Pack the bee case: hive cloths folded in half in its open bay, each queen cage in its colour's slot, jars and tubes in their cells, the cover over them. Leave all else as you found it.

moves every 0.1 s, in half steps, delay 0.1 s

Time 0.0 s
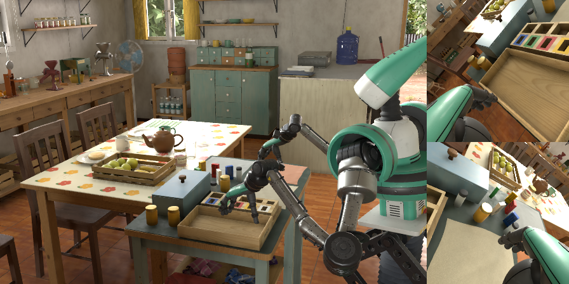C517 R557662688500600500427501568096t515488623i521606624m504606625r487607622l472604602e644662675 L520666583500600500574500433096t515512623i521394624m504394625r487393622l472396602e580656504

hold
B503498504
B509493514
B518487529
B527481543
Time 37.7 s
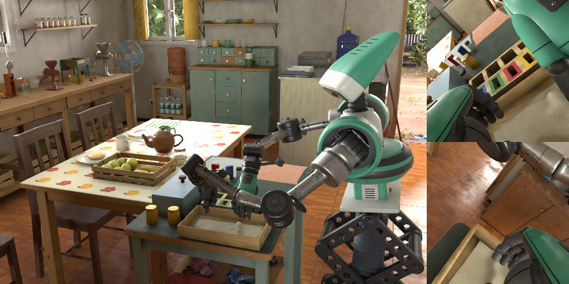C517 R529678609500600500464500407031t515523624i521569625m504570625r488570622l472572609e579629704 L493678623500600500465500406031t515476625i521431626m504429625r488431622l472428609e546648554

R503524496t500511500i500493500m500493500r500493500l501493500 L503524501t500494500i500507500m500507500r500506500l500507500
R504524498t500510500m500493500r500495500l501494500 L501524502t500490500i500507500m500508500r500506500l500508500
R504524498t500504500i500495500r500495500l500494500 L500524500t500496500i500507500m500506500r500506500l500506500
R502524499t500504500i500495500m500495500r500495500l500494500 L500524500t500495500i500507500m500506500r500506500l500506500
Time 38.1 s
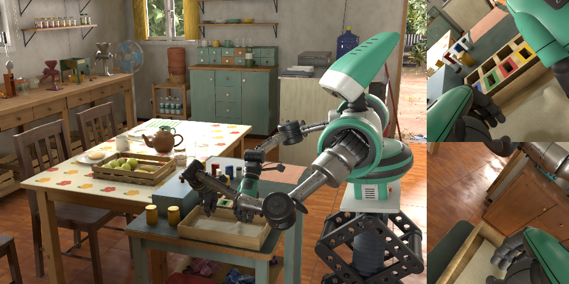C517 R530683609500600500464500407012t515535624i521562625m504562625r488562622l473564609e580632704 L493683623500600500465500406014t515468625i521439626m504438626r488438622l472436610e547649554

R500524500t500504500i500495500m500495500r500495500l500494500 L503522501t500495500i500507500m500506500r500506500l500506500
R500522500i500495500m500495500r500495500l500494500 L501522502i500507500m500506500r500506500l500506500
R500522500t500504500i500494500m500495500r500495500l500494500 L500522500t500495499m500506499r500506500l500506500
R500522500t499505500i500494500m500495500r500495500e500504500 L500522500t500495500m500505500l500505500
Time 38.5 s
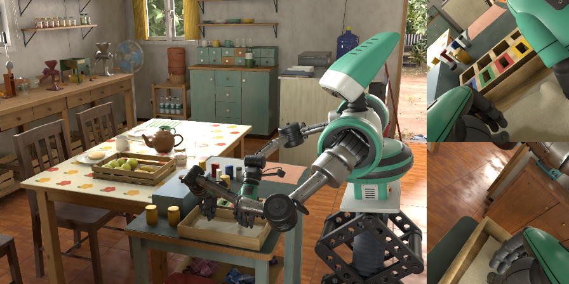C517 R530688608500600500464500407002t516539625i521556626m504556625r487556622l472557610e580634703 L493688623500600500465500406001t515462625i521447626m504445626r488446622l472443610e548651554

R502522499t500504499i500497499m500499500r500495500 L500520500t500496499i500503499m500501499e501500497
R500520500t501514495i499492497m500496498 L500520500t501488496i499508497m500503499
R500516500t503525489i499486494m501493497 L500516500t502476489i499514494m501506497
R503512501t503527486i499484493m501492496 Lt502483494i499510496m501505499
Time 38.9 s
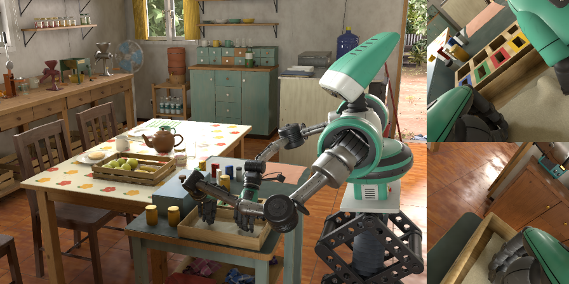C517 R530693609500600500464500407000t515544624i521553625m504552625r487551622l472553610e581635703 L493693623500600500465500406000t515458624i521449626m504449625r488449622l472447610e548651554

Rt503517492i499488495m500495498r500498500l500499500 Lt501494498i499505498m500501500
R500500500t504525486i496484492m500493496r500496500l500496500 L500500500t500501500i498502499m500499500
Rt505526484i494484492m500491495
Li500503499
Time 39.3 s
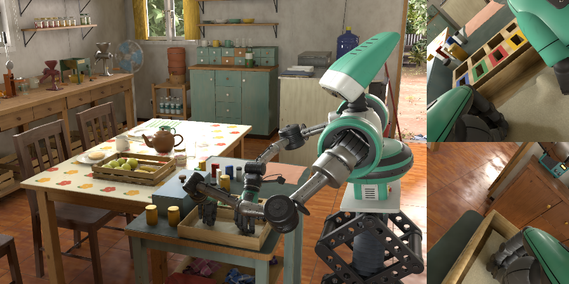C517 R530694609500600500464500407000t514551621i524549624m504551625r487548622l472551610e581635703 L493694623500600500465500406000t514458624i521448626m504449625r488449622l472447610e548651554

Rt505523486i495486493 Lt502486494i499512496m500503499r500504500l501504500
Rt505520488m502492496 Lt504473487i498519492m500507497
Lt505468482i497522489m500509495
Lt506469483r500502499
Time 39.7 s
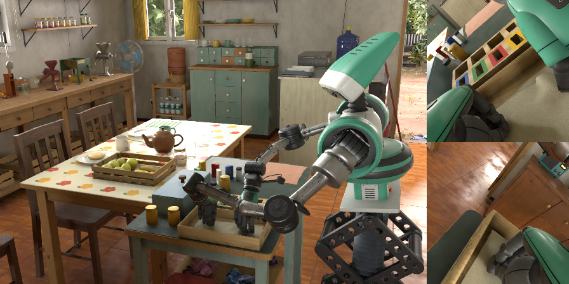C517 R530694608500600500464500407000t514556619i522548624m503551624r487547622l472549610e581635702 L493694623500600500465500406000t513455623i521451625m504450624r487452622l473451610e548651554

Rt505519488 Lm501508496
R500502500 L500500500m502507496
R500504500 L500502500t506475486i498515492m502506497r500496500l500496500
R500504500 Lt505483491i499511495m501504498
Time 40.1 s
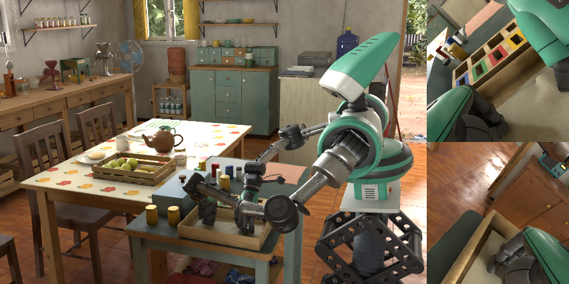C517 R530694608500600500464500407000t514556619i523548624m504551625r487547622l472549610e581636702 L493694623500600500465500406000t512453622i521452625m503450624r487453621l473451610e548651554

R501504502 L500502500t504484492i499513494r500500501l500501500
Lt506474484i497520490m501508495r500502500
R502504504 L498500501t505477487i494514493r500503500
R503504505 L496500502m502508496
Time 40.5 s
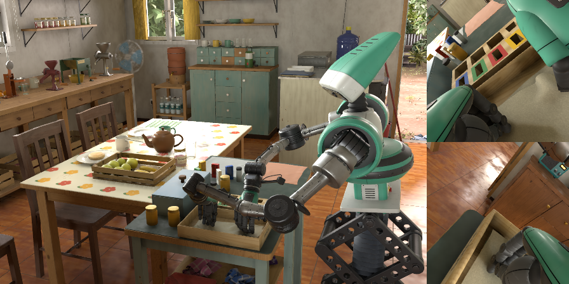C517 R530694608500600500464500407000t514556619i523548624m504551625r487547622l472549610e581636703 L493694623500600500465500406000t514445618i523457623m503450624r487452622l473451610e548652554

R503504507 L495500503i497515493
R503504510 L493500503
R504504513 L493500503i497517491
R503504516 L491500504
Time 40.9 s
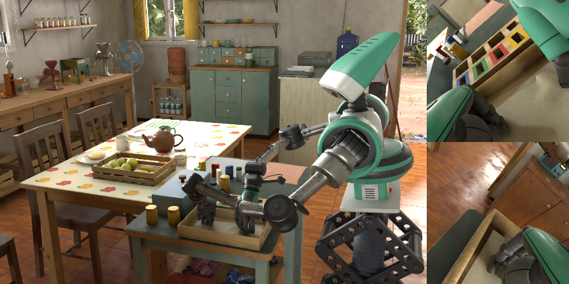C517 R530694610500600500464500407000t514556619i523548624m504551625r487547622l472549610e581636704 L492694624500600500465500406000t513445618i521454624m503450624r487453622l473452610e548651556

R505504515 L491500504
R505504515 L489500505
R505504515 L489500505
R504504518 L489500505
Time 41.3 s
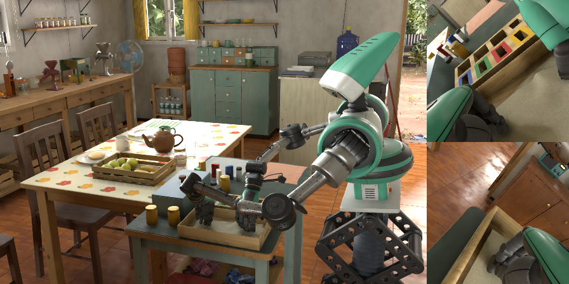C517 R531694612500600500464500407000t514556619i523548624m504551625r487547622l472549610e582636707 L490694625500600500465500406000t514445618i521455624m503450624r487453622l473452610e546651558

R505504515 L491500504
R503504512 L495500503
hold
L498500501
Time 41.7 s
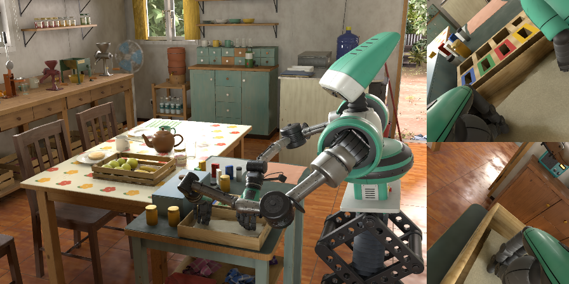C517 R532694615499600500464499407000t514556619i523548624m504551625r487547622l472549610e583636709 L488694626500600500465500406000t514445618i521455624m503450624r487453622l473452610e546650559

hold
hold
R498504496
R497504490
R495504485
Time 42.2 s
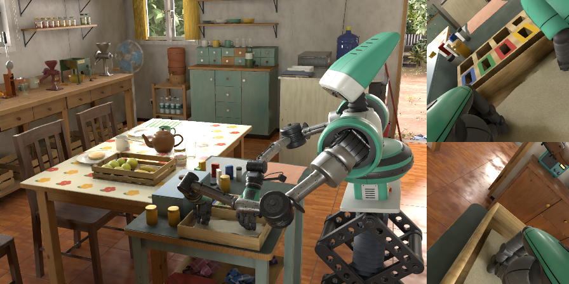C517 R532694614500600500464500407000t514556619i522548624m504551624r487547622l472549610e583636708 L488694626500600500465500406000t514445618i521455624m503450624r487453622l473452610e546650559

R494504483
R494504483
R495504485
R496504487
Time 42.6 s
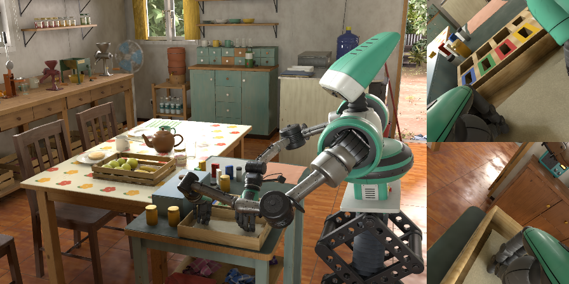C517 R530694611500600500464500407000t514556619i522548624m504551624r487547622l472549610e582636704 L488694626500600500465500406000t514445618i521455624m503450624r487453622l473452610e546650559

R497504488
R496504491
R496502491
R498502492 L500500500
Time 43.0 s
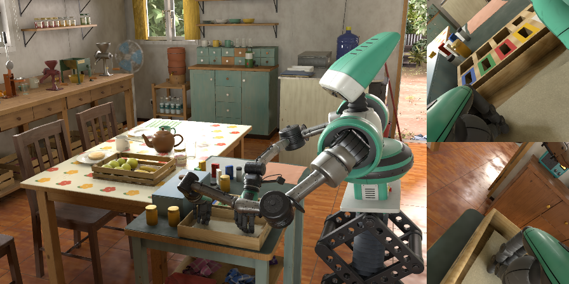C517 R529694609500600500464500407000t514556619i522548624m504551624r487547622l472549610e581636702 L488694626500600500465500406000t514445618i521455624m503450624r487453622l473452610e546650559

R499500494
hold
R500498500
R501498502
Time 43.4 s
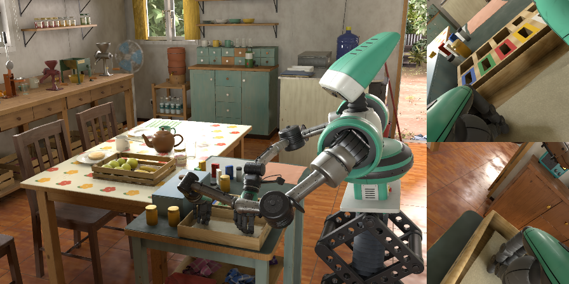C517 R529694608500600500464500407000t514556619i522548624m504551625r487547622l472549610e581636701 L488694626500600500465500406000t514445618i521455624m503450624r487453622l473452610e546650559

R502498504
R501500506
R502500508
R503498510
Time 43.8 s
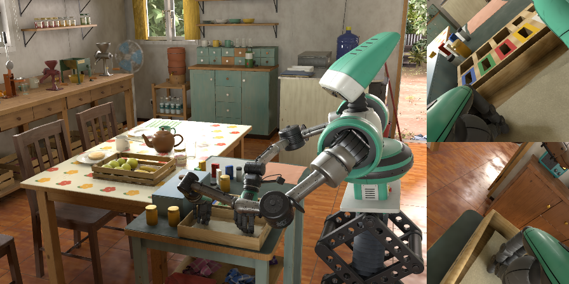C517 R530694609500600500464500407000t514556619i523548624m504551625r487547622l472549610e581636703 L488694626500600500465500406000t514445618i521455624m503450624r487453622l473452610e546650559

R506498513
R505500515
R505500515
R504500513
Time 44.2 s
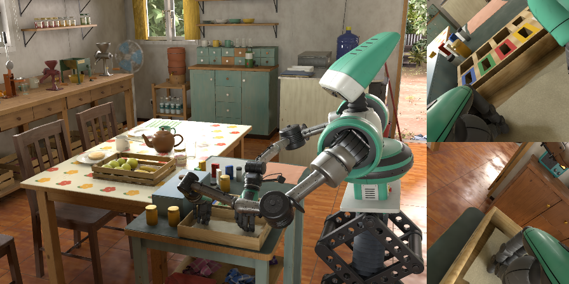C517 R531694612500600500464500407000t514556619i523548624m504551625r487547622l472549610e582636705 L488694626500600500465500406000t514445618i521455624m503450624r487453622l473452610e546650559

R504500513
R503500510
hold
hold
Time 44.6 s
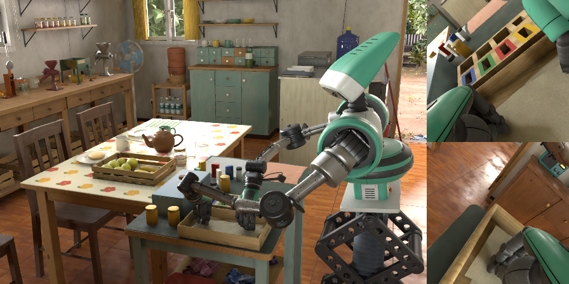C517 R531694614500600500464500407000t514556619i523548624m504551625r487547622l472549610e583636707 L488694626500600500465500406000t514445618i521455624m503450624r487453622l473452610e546650559

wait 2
R501502502
hold
R502502504
R501500506
R503500510e500494509
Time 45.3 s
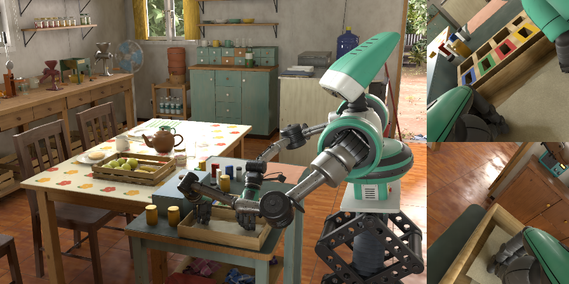C517 R531694614500600500464500407000t514556619i523548624m504551625r487547622l472549610e583636708 L488694626500600500465500406000t514445618i521455624m503450624r487453622l473452610e546650559

R502500513
R502500513
R502500513
R503500512
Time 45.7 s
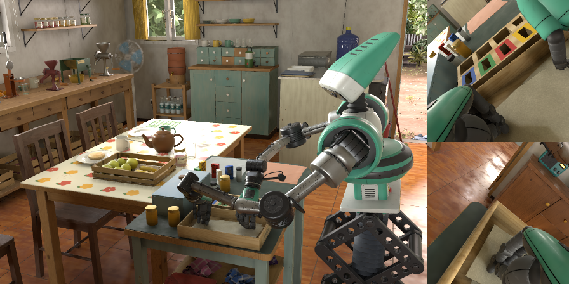C517 R532694617500600500464500407000t514556619i523548624m504551625r487547622l472549610e584636710 L488694626500600500465500406000t514445618i521455624m503450624r487453622l473452610e546650559

hold
hold
hold
R498502496
R497502490
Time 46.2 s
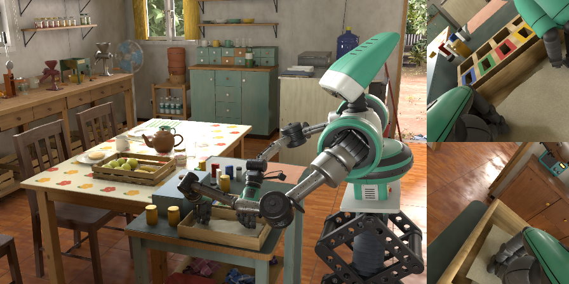C517 R532694617500600500464500407000t514556619i523548624m504551625r487547622l472549610e584636711 L488694626500600500465500406000t514445618i521455624m503450624r487453622l473452610e546650559

R496500487
R495500485
R496500487
R496502487
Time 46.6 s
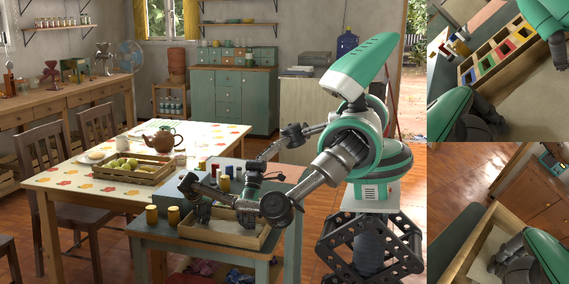C517 R531694615500600500464500407000t514556619i523548624m504551625r487547622l472549610e583636708 L488694626500600500465500406000t514445618i521455624m503450624r487453622l473452610e546650559

R498502492
hold
hold
hold
R500484500t504517489i497486493m501492496r500501500 L502484499t505484490i497515492l500499500
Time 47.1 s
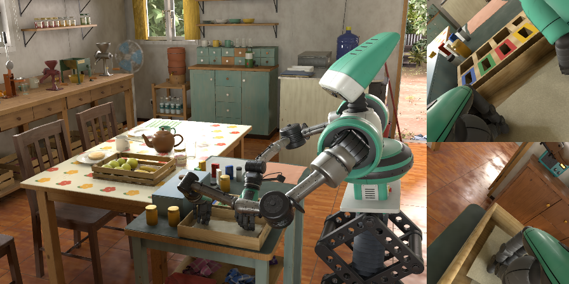C517 R531694614500600500464500407000t514556619i522548624m504551624r487547622l472549610e582636707 L488694626500600500465500406000t514445618i521455624m503450624r487453622l473452610e546650559

R500468500t503507496i497492496m501496497r500503500l500503500 L502468499t504494497i498507496m501504498r500497500l499496500
R500458500t501487504i499504500m500505500r500510500l500507500 L501456497t502512504i500491502m501495500r500492500l498487501
R503458501t501483505i500506501m500503500r500508500l500506500 L502458499t501516506i500490502m501496501l500494500
R501458502t501477506i500511501m500508501r500508500l500511500 L502458499t501522506i501488503m500492501r500492500l500491500
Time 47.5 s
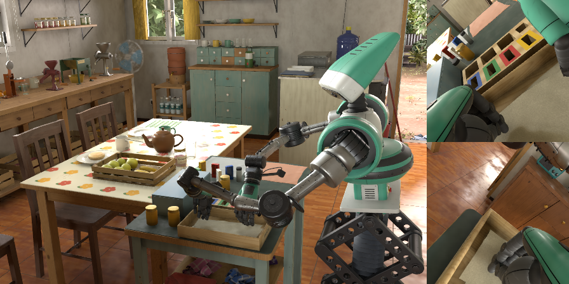C517 R531687614500600500464500407000t514555618i522550624m503553624r487554622l472555609e582633708 L488687625499600500465500406000t514445618i521453623m503448624r487447621l471443610e545649558

R500458500t500481506i500508503m500505502l500505500e494476505 L502458499t500519506i502490503m500496501r500496500l501498499
R500460500t500476505i501514504m500510502r500508500l500506500e495476504 L503460501t500524505i503485504m500491501r500492500l500493499
R502462504t500479505i502510504m500507502r500503500l500502500e496480506 L504462505t499520505i503488504m500495502r500498500l500499500
R510462515t499473505i503515503m499510502r500507500l500507500e504482518 L512462516t499525505i502483505m499490502r500494500l500494500
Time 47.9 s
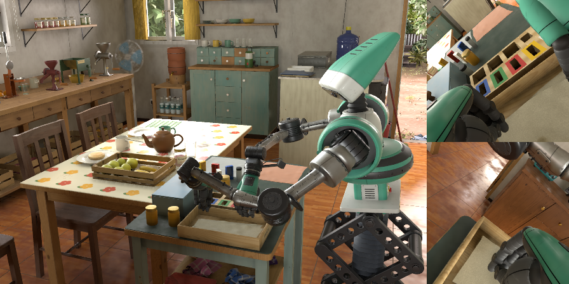C517 R531679614500600500464500407000t514544620i522557626m503558625r487561622l472562609e581629709 L489678626499600500465500406000t514447616i522454623m503446623r487440622l472438609e543646558

R517462530t500487503i500505501m500504501r500501500l500502500 L521462530t498521505i503485505m500493502r500499500l500499500
R524460549t500491501i499507500m501506500r500505500l500506500 L533460551t498526506i503480506m500490502r500494500l501494500
R530462563t501498501i498502500m501503500r500502500l500502500 L543462566t500510503i501493502m501497501r500499500l501500500
R537462576t501493501i499507499m501508500r500507500l501507500 L550464580t501509501i500493499m501493500r500494500l500494500
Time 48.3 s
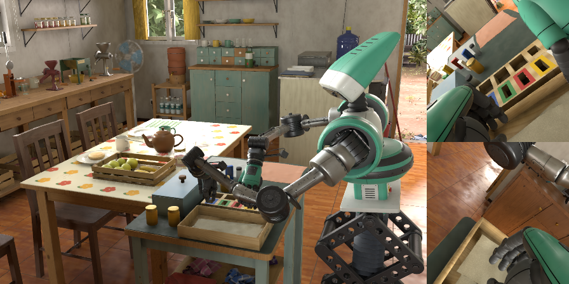C517 R535671623499600500464500407022t513528623i522566627m504565625r487565622l472567610e585625718 L495671635500600500465500406019t512470622i525436628m503438625r487436622l473434609e542646561

R543466584t501498501i499502499m500502500r500502500l501502500 L556466588t502501501i498499499m501498500r500499500l500499500
R544472590t501494500i500507499m500507500r500507500l500507500e559484576 L558472592t501506501i499491500m500493500r500494500l500494500
R544478592t501499501i499502500m500502500r500502500l500502500 L558476592t501502501i498498499m500498500r500498500l500498500
R543486588t501493501i499507500m500507500r500507500l500507500 L553486587500500500500t501507501i499494499m500493500r500493500l500493500
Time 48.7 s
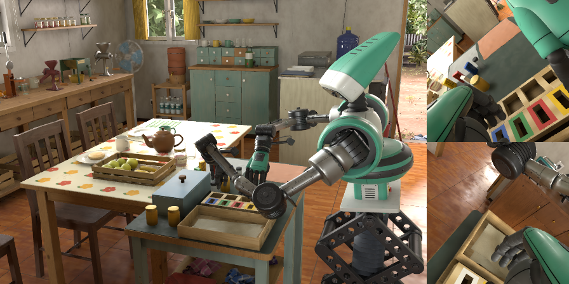C517 R544665641499600500464499407033t515523624i522571626m504571625r487571622l472573610e597623734 L507665654500600500465500406029t513475623i523430627m504432625r487431622l473430609e541647570

R540494583t500498501i499501500m500502500r500502500l500502500 L549492583t501502501i499500499m500499500r500499500l500498500
R536498578t500493500i500506500m500507500r500507500l500507500 L545498578t501506500i499494499m500494500r500494500l500494500
R535500576t500499500i500500499m500501500r500501500l500501500 L541498576t501501501i499498499m500498500r500498500l500498500
R534502575t500494500i500506500m500505500r500506500l500506499 L540500574t501507501i499493499m500493500r500493500l500493500
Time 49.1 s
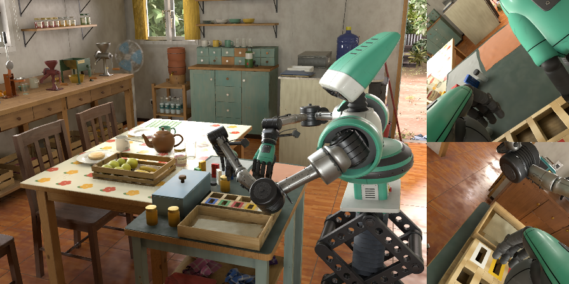C517 R552664657499600499464499407043t515518625i521576626m504576626r487577622l472579610e612623745 L516664670500600499465499406038t514480624i521427626m504427625r487426622l472424609e541647581

R534504575t500499500i500501500m500500499r500501500l500501499e573488536 L540502574t501502501i500498500m500498500r500498500l500498500
R532504576t500494500i500507500m500506500r500506500l500506500 L538504575t500507500i500494500m500493500r500493500l500493500
R532506576t500499500i500501500m500501500r500501500l500501500 L536504574t500501500i500499500m500499500r500499500l500499500
R531506574t500495499i500505499m500506500r500505500l501503500 L535506572t500506500i500494500m500494500r500494500l500494500
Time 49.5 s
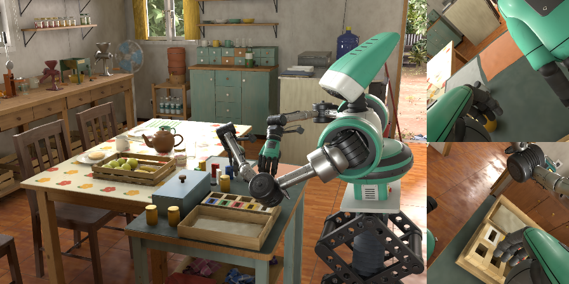C517 R559665673499600500464499407051t515514625i521580626m504580625r487581622l472583609e628621751 L524665686500600499465499406049t515485625i521422626m504421626r487421622l472418610e542647593

R532510571t500498500i500501500m500501500r500501500l500501500 L532508571t500501500i500499500m500499500r500499500l500499500
R530510570t500496500i500504500m500504500r500504500l500503500 L531510569t500505500i500495500m500495500r500495500l500495500
R529512568i500502500m500502500r500502500l500503500 L530512566t500502500i500499500m500498500r500499500l500499500
R527514565i500502500r500502500 L528512562t500504500i500496500m500496500r500496500l500497499
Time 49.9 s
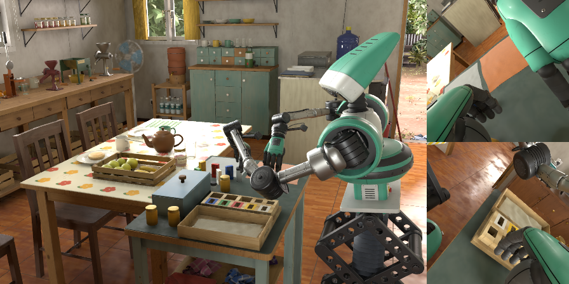C517 R565667687499600500464499407058t514510625i521583625m504583625r487584622l472585609e643619753 L531667700500600499464499407056t515489625i521418626m504418625r487417622l472414610e544645604

R524514559m500501500r500501500 L525514557r500498500
R516508537 L517510536
hold
R500500500
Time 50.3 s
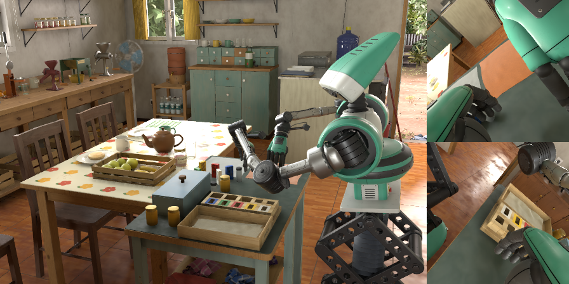C517 R569669696499600500464499407059t515510625i521584625m504584625r487585622l473587609e650617754 L534669708499600499464499407060t515491625i521416626m504415625r487415622l472413609e547644610

hold
hold
hold
hold
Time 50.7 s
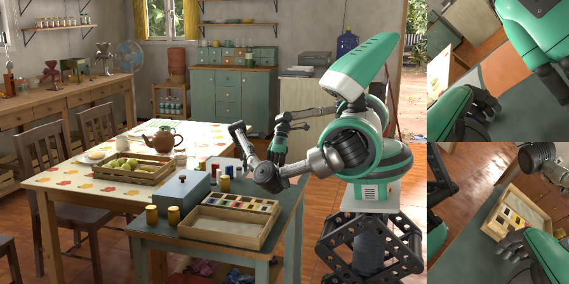C517 R568669696500600500464500407059t515510625i521584625m504584625r487585622l473587609e650617754 L534669708499600500465500407060t515491625i521416626m504415625r487415622l472413609e547644610

R500500500 L500498500
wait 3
B500496500
B500487500
L501500502 B501478500
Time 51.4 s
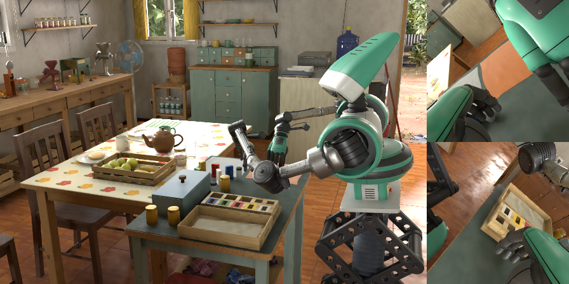C517 R569669696500600500464500407059t515510625i521584625m504584625r487585622l473587609e651617755 L534669709499600500464500407060t515491625i521416626m504415625r487415622l472413609e547644612

B501477500
B501485500
hold
hold
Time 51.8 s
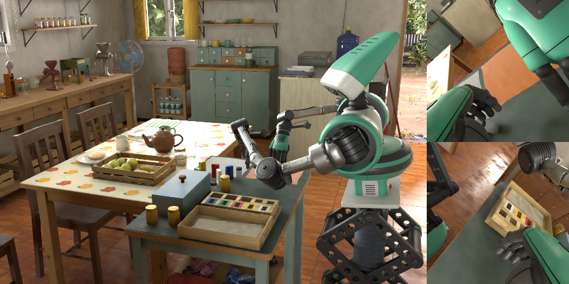C517 R572669705499600499464499407059t515510625i521584625m504584625r487585622l473587609e653617762 L538669718499600499464499407060t515491625i521415626m504415625r487415622l472413609e550644619

B500500500
B500498500
B500495500
B500494500
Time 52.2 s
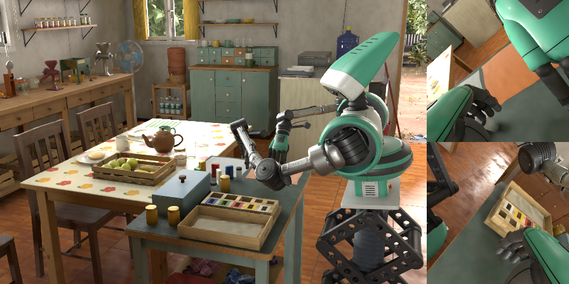C517 R571669704500600500464500407059t515510625i521584625m504584625r487585622l473587609e653617762 L537669716499600500465500406060t515491625i521415626m504415625r487415622l472413609e550644619

B500493500
B500493500
B500493500
B500492500
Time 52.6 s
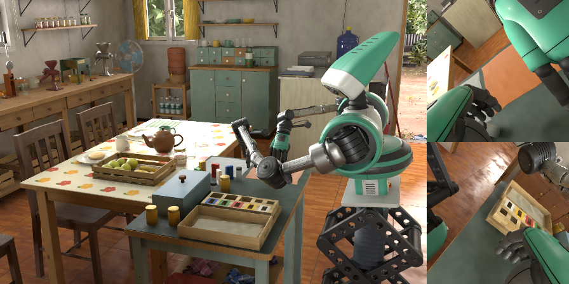C517 R572669706500600500464500407059t515510625i521584625m504584625r487585622l473587609e654617765 L538669719499600500465500407060t515491625i521415626m504415625r487415622l472413609e551644622

B501491500
B501490500
B500490500
B500490500
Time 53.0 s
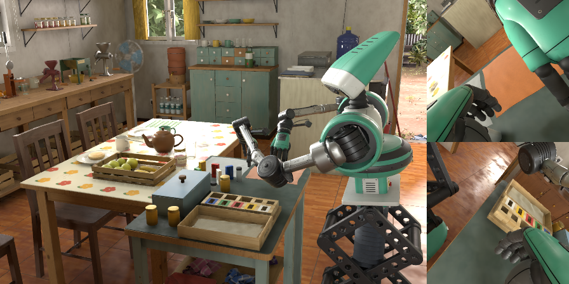C517 R574669710500600500464500407059t515510625i521584625m504584625r487585622l473587609e656617769 L539669723499600500465500407060t515491625i521415626m504415625r487415622l472413609e552644625

B500490500
B501489500
B500489500
B501488500
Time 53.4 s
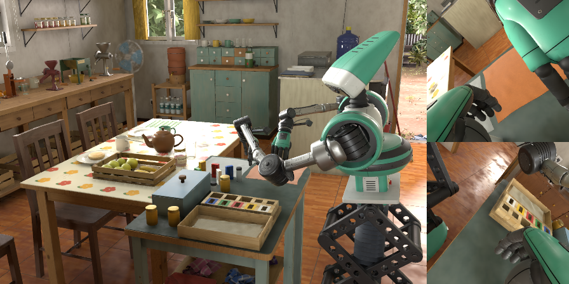C517 R575669714500600500464500407059t515510625i521584625m504584625r487585622l473587609e657617773 L541669727499600500465500407060t515491625i521415626m504415625r487415622l472413609e554644629

B500489499
B500489500
B500489500
B501489500
